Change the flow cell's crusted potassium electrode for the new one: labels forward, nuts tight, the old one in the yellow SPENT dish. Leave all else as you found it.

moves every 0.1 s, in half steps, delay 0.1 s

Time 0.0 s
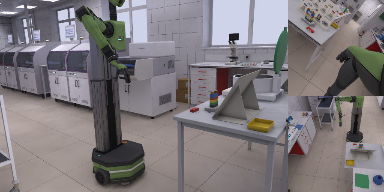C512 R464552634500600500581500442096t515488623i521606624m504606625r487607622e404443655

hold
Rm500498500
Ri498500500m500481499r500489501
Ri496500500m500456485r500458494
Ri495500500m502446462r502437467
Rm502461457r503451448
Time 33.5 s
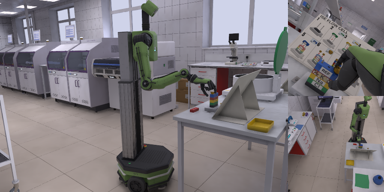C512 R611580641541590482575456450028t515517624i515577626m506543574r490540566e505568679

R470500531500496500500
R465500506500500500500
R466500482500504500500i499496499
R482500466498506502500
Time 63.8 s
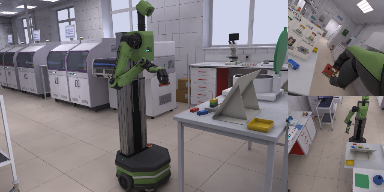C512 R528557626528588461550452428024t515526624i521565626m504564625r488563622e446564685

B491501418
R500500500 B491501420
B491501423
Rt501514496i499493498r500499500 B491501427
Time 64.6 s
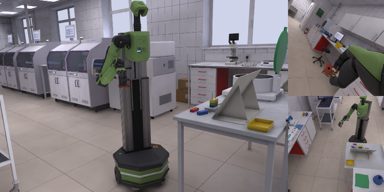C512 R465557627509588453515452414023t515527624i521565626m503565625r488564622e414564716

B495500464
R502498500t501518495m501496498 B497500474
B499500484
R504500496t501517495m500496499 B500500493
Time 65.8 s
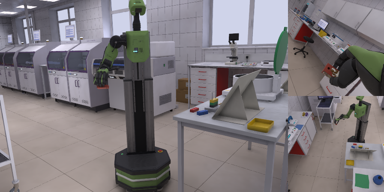C512 R429557616494588452489452413023t515527624i521565625m503565625r487563622e406564717

Rt501517495i499490497 B564496425
R498502500 B567495422
B568495419
B569495419
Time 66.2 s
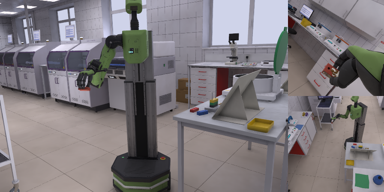C512 R400557604483588455469452418023t515527624i521565625m503564625r487563622e401564709

B568495420
B567495421
B564495426
B559496432
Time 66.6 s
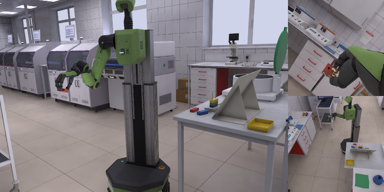C512 R373557600474588459453452426023t515527624i521565625m503564625r487563622e396564703

B553496439
R502498502 B547497446
B539497455
B531498465
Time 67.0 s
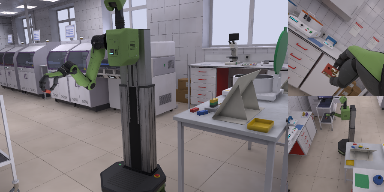C512 R348557600468588464441452436023t515527624i521565625m503564625r487563622e390564697

R502498500 B522498476
Rt500518495i500489497 B514499487
R502496500t500517495i500490497
R502496500 B504499503
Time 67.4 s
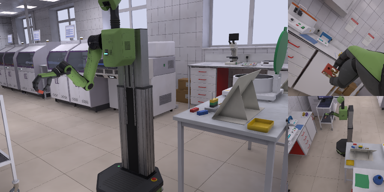C512 R339557600465588467437452439023t515527624i521565625m503565625r487563622e387565693

B508499509
B516499517
B522500527
B528500536
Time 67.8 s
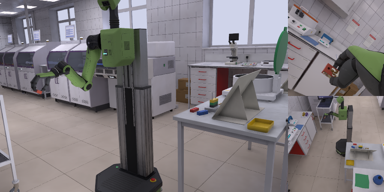C512 R339557591467588465439452437023t515527624i521565625m503565625r487563622e382565686

R500500496 B533501543
R502500498 B538501550
B544502557
R500502496 B549503563
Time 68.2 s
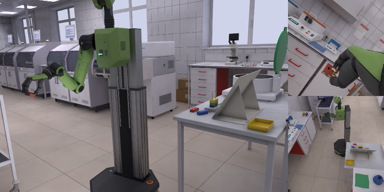C512 R340557568470588462446452431023t515527624i521565625m503565625r487563622e375565669

B553503568
B557504571
B561505575
B565505579
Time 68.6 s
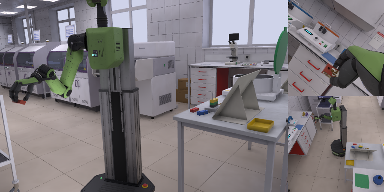C512 R348557526478588457460452422023t515527624i521565625m503565625r487563622e364565634

R502500496 B568506580
B570506584
B572507585
B573507585
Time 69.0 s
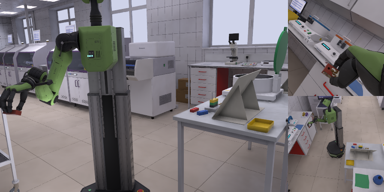C512 R373557471491588453483452414023t515527624i521565625m503565625r487563622e359565574

B574507585
B575507584
B575507584
B574507584
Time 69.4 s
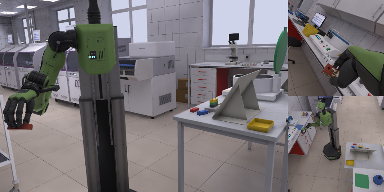C512 R410557427503588452505452412023t515527624i521565625m503565625r487563622e370565523

B573507582
B571506579
B569506577
B566506575
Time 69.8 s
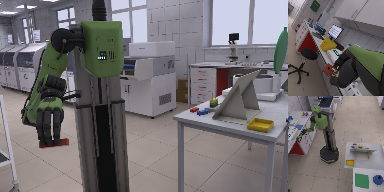C512 R449557397513588454524452416023t515527624i521565625m503565625r487563622e386565488

B564505572
B560505566
B556505563
B552504558
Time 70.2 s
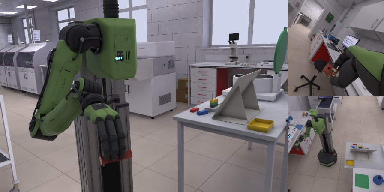C512 R494557378523588458542452423023t515527624i521565625m503565625r487563622e413565452

B548503551
B542503545
R498498502 B537502539
B532502531
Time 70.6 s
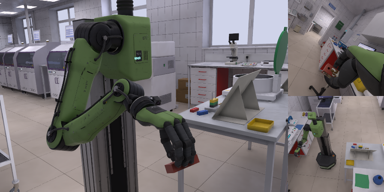C512 R532557369530588463555452432023t515527624i521565625m503565625r487563622e444565425

B527502525
B520501519
R496498502 B514501511
B508501506
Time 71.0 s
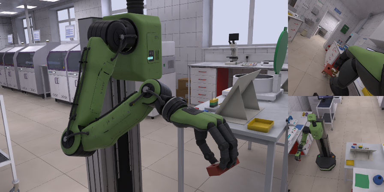C512 R548557367532588465559452435023t515527624i521565625m503565625r487563622e455565417

B503501503
B499501506
B498501516
B497501528
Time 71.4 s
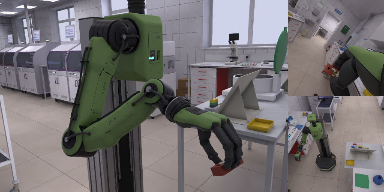C512 R550557368533588465560452437023t515527624i521565625m503565625r487563622e457565415

R504500500 B496501537
B495501544
B495501552
R500500502 B494500559
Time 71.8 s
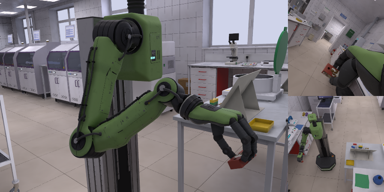C512 R561557375537588469567452443023t515527624i521565625m503565625r487563622e463565414

R502500502 B493500565
B492500571
B491500577
B490500581
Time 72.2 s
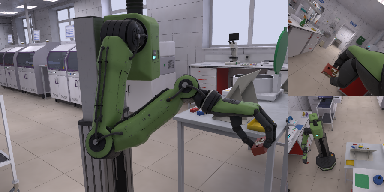C512 R581557395542588477577452459023t515527624i521565625m503565625r487563622e478565412

B490500585
B490500588
R502500502 B490500589
B490500589
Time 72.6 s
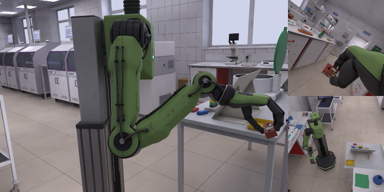C512 R598557422547588488585452478023t515527624i521565625m503565625r487563622e494565414

B490500588
B490500586
B490500583
B491500579
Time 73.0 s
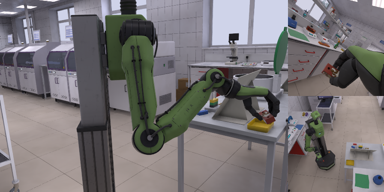C512 R607557449548588498588452497023t515527624i521565625m503565625r487563622e506565418

B491500574
R500500500 B492500567
B493501560
B494501552
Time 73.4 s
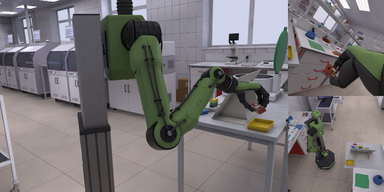C512 R611557475547588508587452514023t515527624i521565625m503565625r487563622e518565424

R500500498 B494501543
B495501535
B497501526
R498500500 B498501516
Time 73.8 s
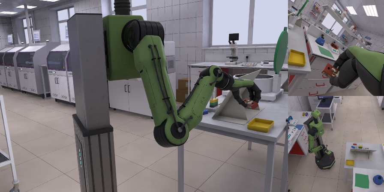C512 R610557491546588514584452525023t515527624i521565625m503565625r487563622e526565430

R500500498
hold
hold
hold
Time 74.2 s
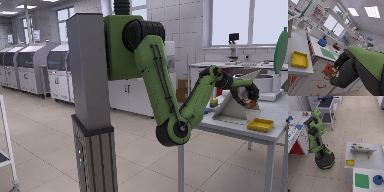C512 R610557492546588514584452526023t515527624i521565625m503565625r487563622e526565430

R500500502
hold
hold
B501500501
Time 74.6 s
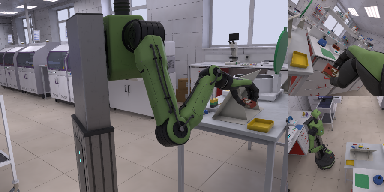C512 R610557492546588514584452526023t515527624i521565625m503565625r487563622e526565430

B509500506
B520500512
B524500510
B516500500
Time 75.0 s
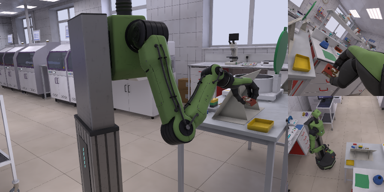C512 R616557501545588516583452529023t515527624i521565625m503565625r487563622e535565436

B509500499
B510500508
B513500515
B509500509
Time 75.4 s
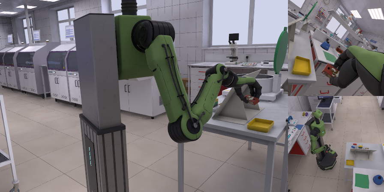C512 R619556506545587518582451531023t515527624i521565625m503565625r487563622e540565439

hold
hold
hold
hold
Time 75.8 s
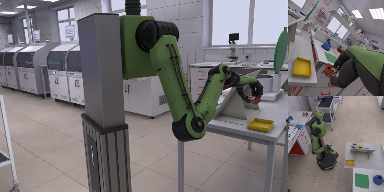C512 R620557506545588517582452531023t515527624i521565625m503565625r487563622e540565440

hold
hold
hold
hold
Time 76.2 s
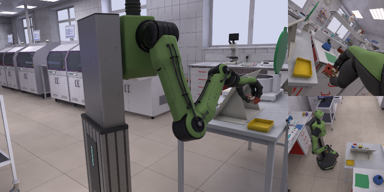C512 R620557507545588517582452531023t515527624i521565625m503565625r487563622e541565440

hold
hold
R516510520498500504500
R532518540493500509500
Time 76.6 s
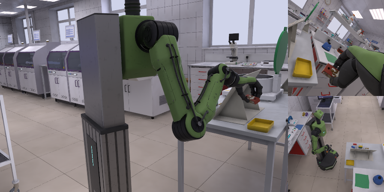C512 R621557507545588517582452532023t515527624i521565625m503565625r487563622e541565440

R549528562490500517500
R561534576489496521500t499518495i499489497m500495498r501497500
R567536582489494523500t499520494i499488496
R567536580489492525500t500523493i499486496m501494498r501496499
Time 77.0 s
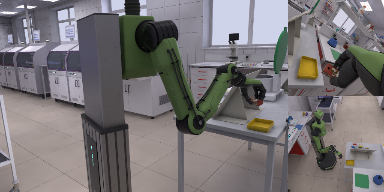C512 R633565523531595510587468537023t514527624i521565625m503564625r488564622e550568470

R567534580489492525500t501524492r501495498
R569536583491492525500
R569538583491492523500t501522493r500496499
R567540580491492523500
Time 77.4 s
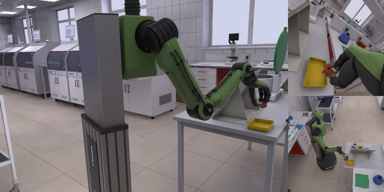C512 R646573540512599504589487544023t515527624i520565625m504564625r488563622e564559490

R558552569494494519500t500521494i500488496r500497499
R546564554494496515500t500520494m500495498
R525566527497498508500t500519494i500489496
R509556507t500518495
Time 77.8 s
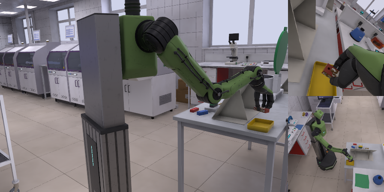C512 R655585552499600500588501548023t514527624i521565625m504564625r488563622e574547501

R500536496i500490497
Rt500517495m500496498
Rt500515496i500492498m500497499
hold
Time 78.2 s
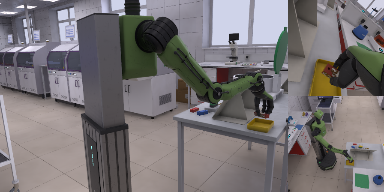C512 R655590552500600500588500548023t515527624i521565625m503564625r488563622e573548500

R500504500t500516495i499491497
R500520500
R500540502
R498552502500498500500t501518495i500489497m500495499
R498552502t501520494
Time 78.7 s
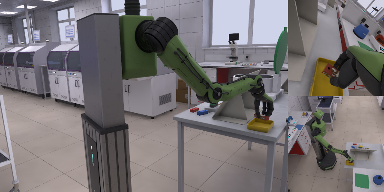C512 R655595552500600500588500548023t515527624i520565625m503565625r488563622e573548500

R498540500m501495498
R500524500i500488497
R500516500
R500514500t501515497i500492498m500496499r500498499
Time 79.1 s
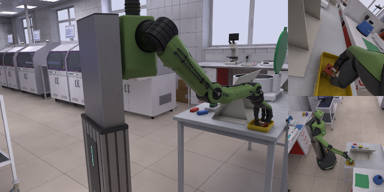C512 R655603552500600500588500548023t515527624i521565625m504564625r488563622e573548500

R500508500t500505499i500497499m500499500r500499500
R500504500t500499500i500501500m500501500r500501500
Rt500498500i500502500m500502500r500502500
Rt500497500i500504500m500504500r500504500
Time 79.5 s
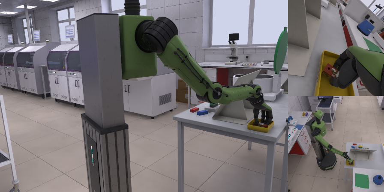C512 R655604552501600500588499548026t515525624i521566626m504565625r488564622e573548501

Rt500497500i500504500m500504500r500504500
Rm500503500
R500494500t500499500i500502500m500503500r500505500
R500474500
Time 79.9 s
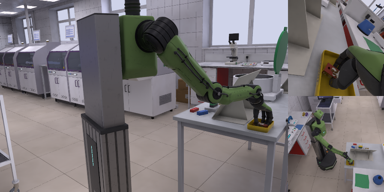C512 R655604552500600500588500548033t515522624i521570626m504570625r488569622e573548500

R500450500
R496422496r500501499
R491408489500502500500r500500499
R475416469503504492500
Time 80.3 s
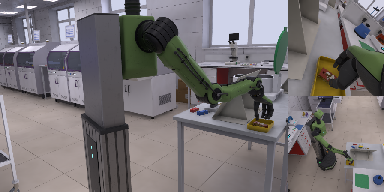C512 R655590551501600500588499548034t515522624i521571626m504571625r488572621e572549499

R460436449506504485500
R446448433508506481500
R440450426509508479500
R437452424509508479500
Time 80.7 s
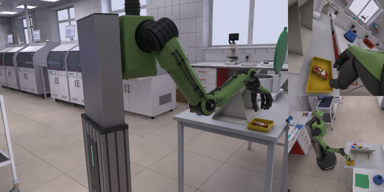C512 R645577539515599506589484543034t515522624i521571626m504571625r488572621e560561487

R437454424509508477500
R437454422509508477500
R437454422509508477500
R437452422509506479500
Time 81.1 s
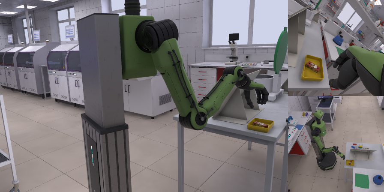C512 R632567522532594511587466537034t515522624i521571626m504571625r488572621e548569468

R439454424511506479500
R447460435510504483500
R460470449508500487500
R475482471505500493500
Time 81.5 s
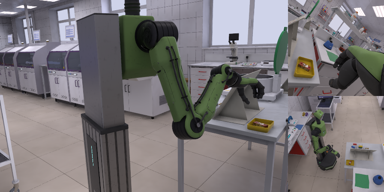C512 R622558509544588517582453532034t515522624i521571626m504571625r488572621e541566444

hold
hold
hold
R500500500
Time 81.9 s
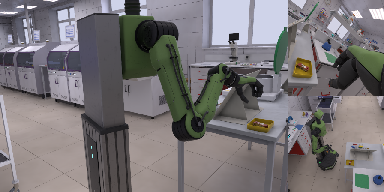C512 R620557508545588517582452531034t515522624i521571626m504571625r488572621e541565440

B500500501
B500500507
B499500516
B499500528
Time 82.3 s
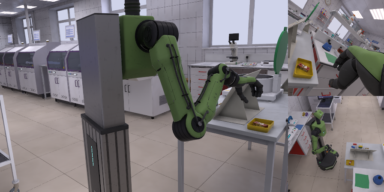C512 R620557509545588518582452532034t515522624i521571626m504571625r488572621e541565441

R500500502 B499500538
B499500548
B498500556
R500500502 B498500563
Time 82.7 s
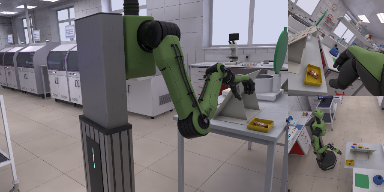C512 R618557525542588523577452542034t515522624i521571626m504571625r488572621e546565447

B498500570
B498500575
R500500502 B497500578
B497500581
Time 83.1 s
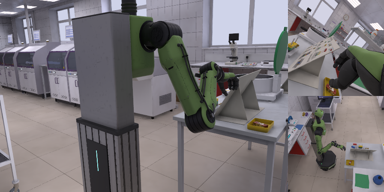C512 R606557556535588532565452559034t515522624i521571626m504571625r488572621e556565465

B497500582
B497500581
R498500502 B497500580
B498500577
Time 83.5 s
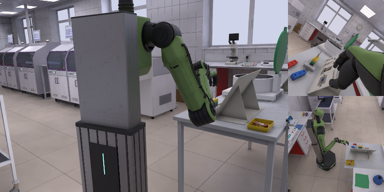C512 R591557580528588539551452571034t515522624i521571626m504571625r488572621e560565478

B498500572
R500500500 B498500565
B498500558
R500500498 B498500550
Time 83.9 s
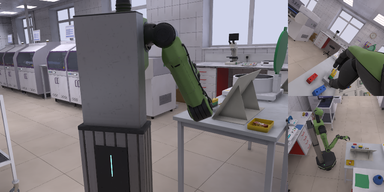C512 R571557600519588544536452580034t515522624i521571626m504571625r488572621e562565494

R500500498 B498500541
B499500531
B500500521
B500500510
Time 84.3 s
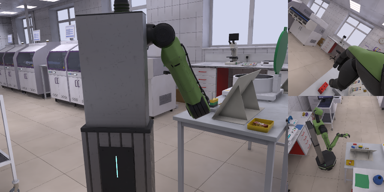C512 R558557608514588546526452584034t515522624i521571626m504571625r488572621e562565504

R502500498 B503500506
B510500512
B520500523
R499504508 B530501535
